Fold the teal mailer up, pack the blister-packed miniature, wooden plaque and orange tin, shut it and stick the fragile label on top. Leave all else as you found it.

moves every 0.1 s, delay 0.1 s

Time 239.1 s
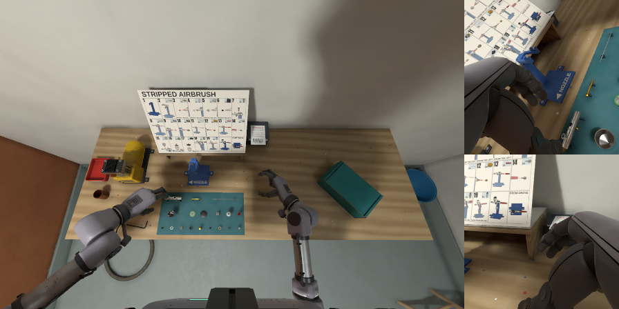C568 R536683293436572525506472596067t515505625i524586625m505587625r489540566l473538560e557644178 L427672270507599508436510424058t515489624i524417625m505417625r489460566l473462559e371594184 E500569

R502505523514501492500t500504500i500495500m500495500
R502505523514501492500t500504500i500495500m500495500
R502505523514501492500t500504500i500496500m500495500
R502504523513501492500t500504500i500496500m500495500
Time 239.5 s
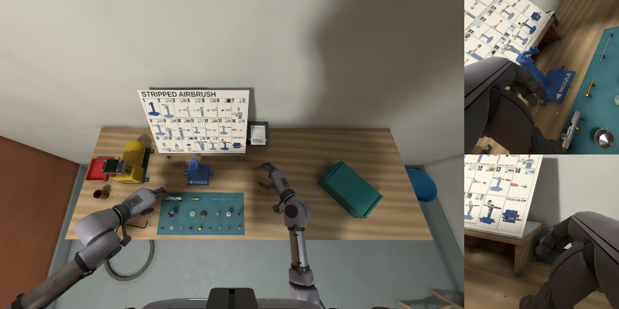C569 R537685304444572541502452588056t515510625i524580625m505581625r489540566l473538560e556646184 L427672270507599508436510424058t515489624i524417625m505417625r489460566l473462559e371594184 E500569

R501505523513501492500t500504500i500496500m500495500
R501505523514501492500t500505500i500495500m500495500
R501505523514501492500i500495500m500496500
R502505523514500492500t500505500i500495500m500496500
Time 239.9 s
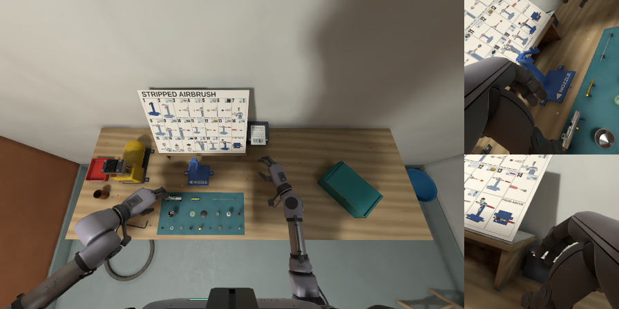C568 R538687316455568558496433575044t515515625i523574625m505574625r489540566l473538560e559648192 L427672270507599508436510424058t515489624i524417625m505417625r489460566l473462559e371594184 E500569

R501505523514500492500t500504500i500496500m500496500
R502505523513500492500t500505500i500496500m500495500
R501506523513500492500t499505500i500496500m500496500
R502506524514500492500t499505500i500495500m500495500
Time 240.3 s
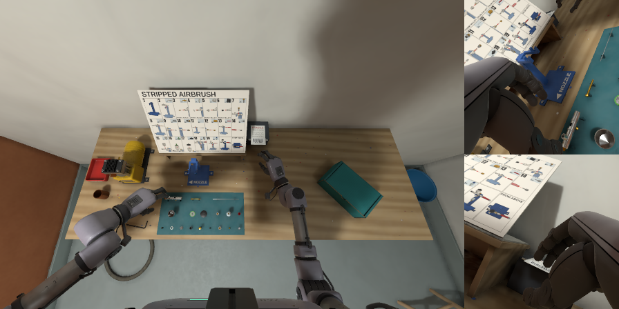C569 R539689326462560570487421560033t515521625i522569625m505569625r489540566l473538560e566649202 L427672270507599508436510424058t515489624i524417625m505417625r489460566l473462559e371594184 E500569

R502505524514501492500t500505500i500496500m500496500
R503504523513501493500t500505500
R501502513508500496500t500503500m500499500
R501500505t500507499i500496500m500497499r500500499l500500499
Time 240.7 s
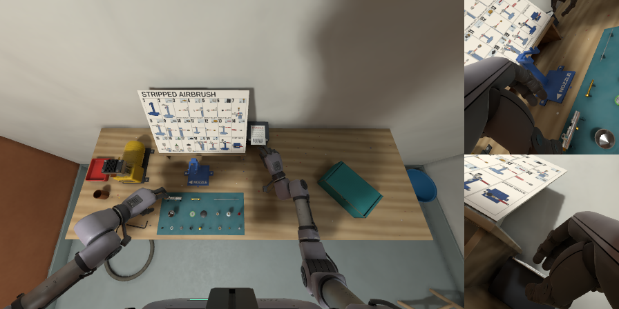C568 R540690334468552579481414548025t515526625i522566625m505566625r489540566l473538560e570649214 L427672270507599508436510424058t515489624i524417625m505417625r489460566l473462559e371594184 E500569

Rt500502500i500499500m500499500r500499500
Rt500501500r500500501
R500500500i500502500m500501500r500500501
Rm500501500
R499500504
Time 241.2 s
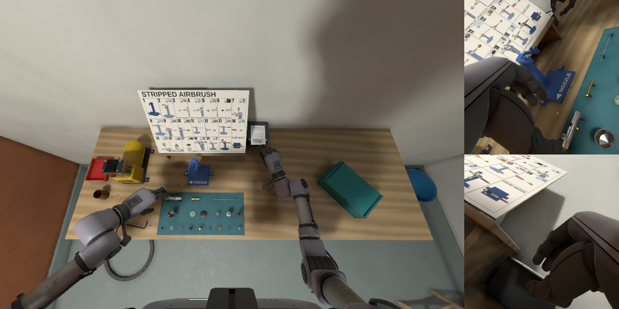C568 R540690334468552579481414548022t515528625i522565625m505565625r489540567l473538559e570649214 L427672270507599508436510424058t515489624i524417625m505417625r489460566l473462559e371594184 E500569

R497500513
R496499520501499500500
R496500521
R496500518
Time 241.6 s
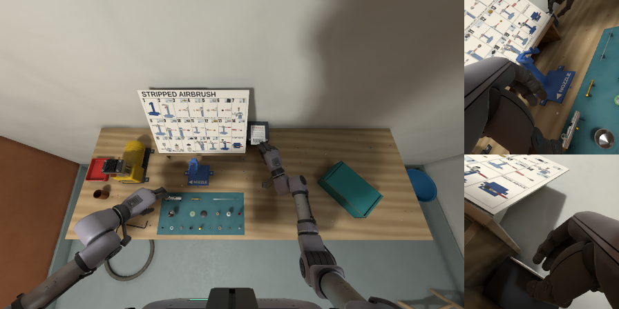C569 R539690341467551579480414547023t515528625i522566625m505565625r489540567l473538559e569649222 L427672270507599508436510424058t515489624i524417625m505417625r489460566l473462559e371594184 E500569

R496500514
R498500509
hold
R500501500
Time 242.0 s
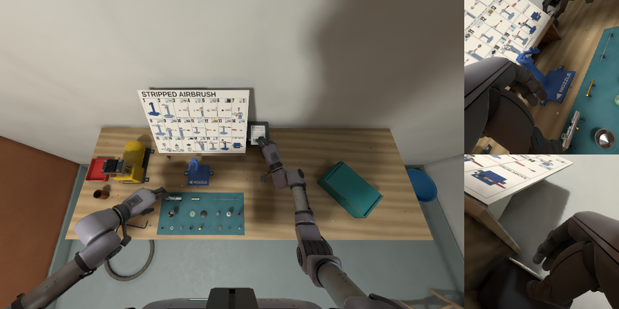C568 R538690345467551579480414547023t515528625i522566625m505565625r489540567l473538559e568648226 L427672270507599508436510424058t515489624i524417625m505417625r489460566l473462559e371594184 E500569

Rt500502500i500498500m500498500
Rt500506500i500495500m500495500
hold
Rt500505500i499495500m500495500
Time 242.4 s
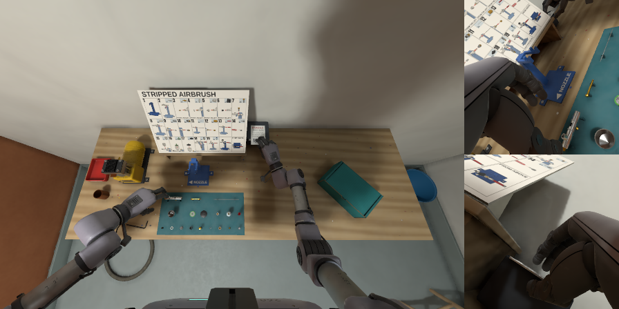C568 R538690345467551579480414547016t515531625i522563625m505562625r489540567l473538559e568648226 L427672270507599508436510424058t515489624i524417625m505417625r489460566l473462559e371594184 E500569

Rt500505500i499495500m500495500
Rt500505500i499495500m500495500
Rt500505500i499494500m500495500
Rt500505500i499494500m500495500
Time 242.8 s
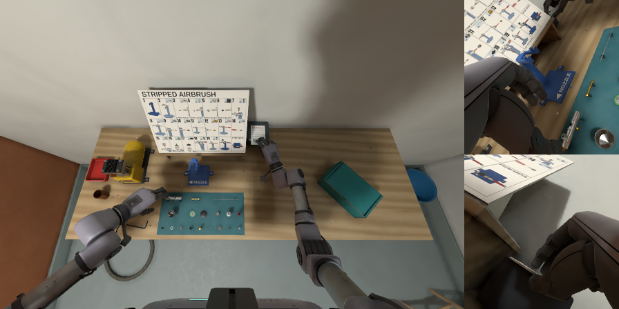C568 R537690345467551579480414547003t515538625i521556626m505556625r489540567l473538559e568648226 L427672270507599508436510424058t515489624i524417625m505417625r489460566l473462559e371594184 E500569

R500498500t500505500i499494500m500495500
R500492500t501505498i500497498m500498498r500500499
R500486499t501510496i500495497m500496497r500500497l500500498
R500481498t502514494i499493496m500495496
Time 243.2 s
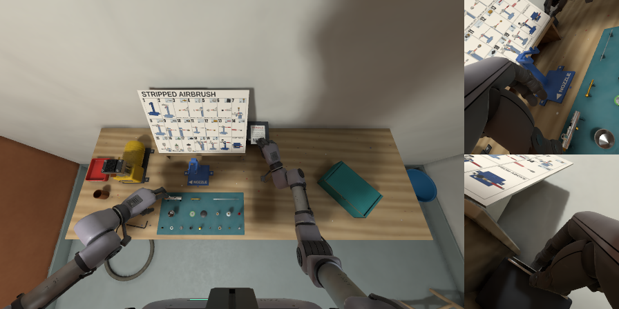C569 R537687345467551579480414547000t515540624i521554626m505553624r489540565l473538559e568648224 L427672271507599508436510424058t515489624i524417625m505417625r489460566l473462559e371594184 E500569

R501478495r500500497l500500497
R502473494m500494498r500500497
R502470493i499493498r500500497l500500498
R502468491500500500500r500500497l500500498
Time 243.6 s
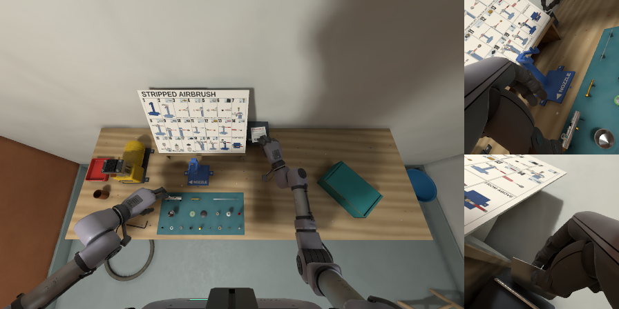C569 R538678343467551579480414547000t515542624i521553625m505552624r489540562l473538556e567649217 L427672270507599508436510424058t515489624i524417625m505417625r489460566l473462559e371594184 E500569

R501469491m500495497r500500497l500500498
R501480495
Rr500501497l500501498
hold
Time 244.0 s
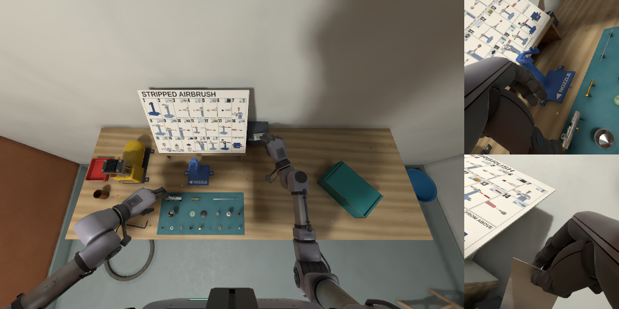C569 R539668340467552579480414548000t515541624i521553625m505552624r489540559l473538554e564650212 L427672270507599508436510424058t515489624i524417625m505417625r489460566l473462559e371594184 E500569

hold
R500491481r500501499l500501499 L509500501502506496500t500498500i500502500m500501500
R500482465 L518501502503511492500t500497500
R500487470 L522501501504514490500t500494500i500503500m500503500r500500497l500500498
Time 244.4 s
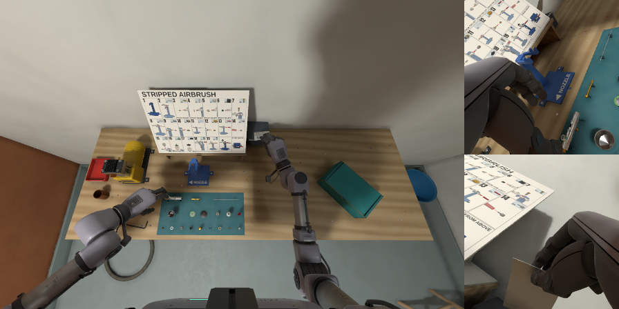C568 R539664333467552579480414548000t515541624i521553625m505552624r488542556l472539552e563650204 L431672271513599509431516430056t515488624i524418625m505417625r489460566l473462559e372597184 E500569

Rr500501499l500501499 L522500503504514490500t500498500r500499500l500500501
L521500505504514490500t500496500i500505500m500505500r500500501l500500501
L522500503504514490500t500496500i500505500m500505500
L523500503504514490500i500505500
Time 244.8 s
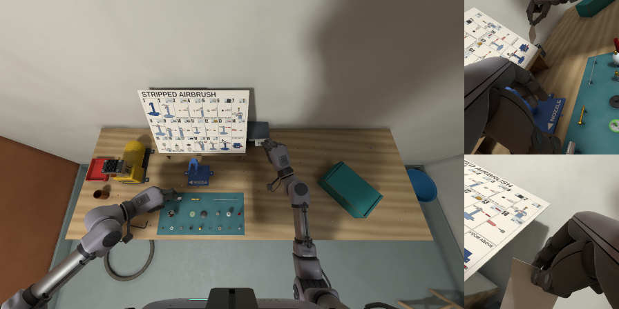C568 R539663330467551579480414547000t515541624i521553625m505552624r488543556l472540551e562649201 L441672272529595511421530446046t515484625i523423625m505422625r489460566l473462560e375605186 E500569

L522500504503514490500t500496500i500504500m500504500
L523501504503514490500t500496500i500504500m500504500
L522501503504514490500t500496500i500504500m500504500
L522501503504514490500t500496500i500504500m500504500
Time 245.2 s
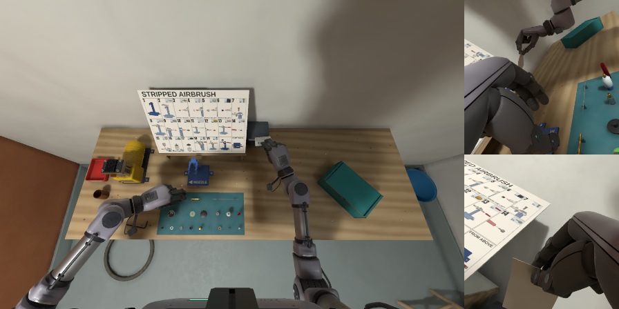C568 R539663331467551579480414547000t515541624i521553625m505552624r488543555l472540551e562649201 L451672273545589509418545465037t515479625i523428625m505427625r489460566l473462560e385620189 E500569

L521501504504514490500t500496500i500504500m500504500
L522501504504514490500t500495500i500504500m500504500
L522501504503514490500t500495500i500504500m500504500
L522501504503514491500t500495500i500504500m500504500
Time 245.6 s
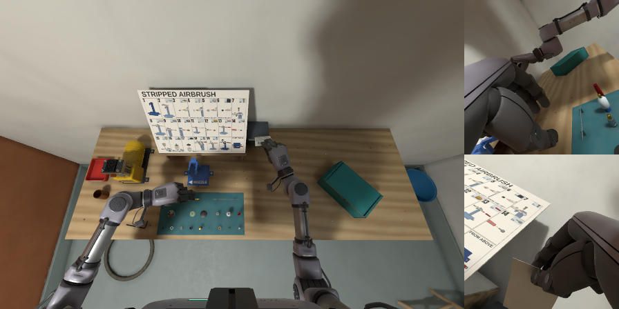C568 R539663330467551579480414547000t515541624i521553625m505552624r488543555l472540551e562649201 L461672274559581503420558485027t515474625i522433625m505432625r489460566l473462560e399633195 E500569

L522501504504514491500t500495500i500504500m500504500
L522501504504514490500t500495500i500504500m500504500
L521501504503513491500t500496500i500504500m500504500
L513500502502508495500t500498499i500501500m500501500
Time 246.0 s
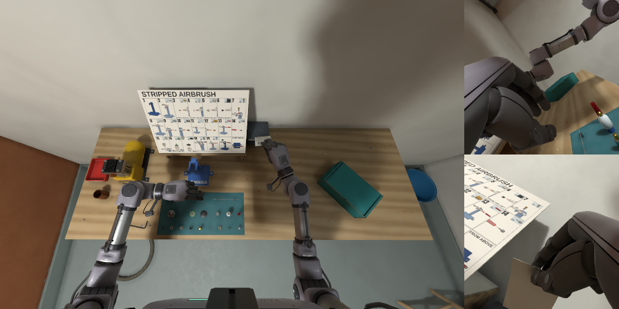C568 R539663331467551579480414547000t515541624i521553625m505552624r488543555l472540551e562649201 L470672276569573496427569503017t515469625i522437625m505436625r489460566l473462560e413643204 E500569

Lt500494498i500502499m500502499r500500498l500500498
R499500499 L499500499t500499500i500501500m500502500r500500499l500500499
Lt500497500m500501500
Lt500497500i500501500m500501500r500499498l500500498 B500499499
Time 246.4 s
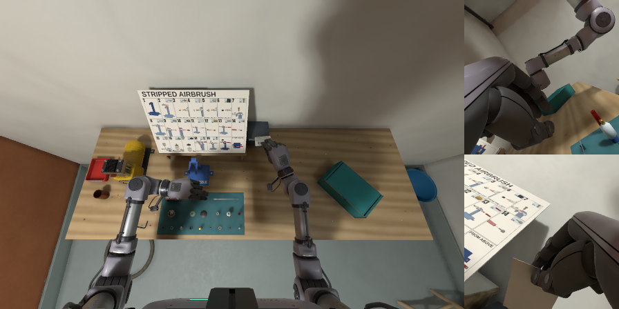C569 R539663330467551579480414547000t515541624i521553625m505552624r488543555l472540551e562649201 L472672276570571493429570507011t515465624i522439625m505439625r489460565l473462559e415644205 E500569

Lt500502500i500500501m500500501r500500501l500500501 B501495496
B503487490
B506477483
Li500501500m500501500 B509467476
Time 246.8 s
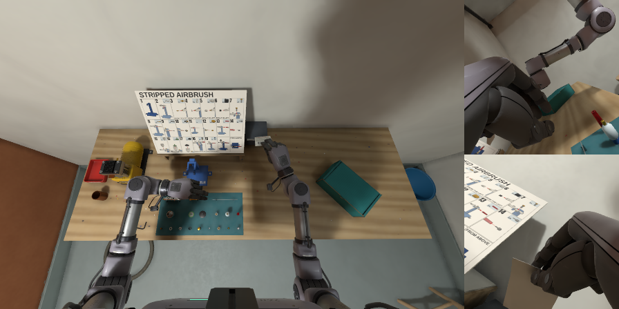C569 R542663330468551580481414548000t515541624i521553625m505552624r488543555l472540551e566649201 L475672277570571492429570508012t515466624i522439626m505439626r489460566l473462559e419644208 E500569

B510459470
B511451464
B513445459
B514440454
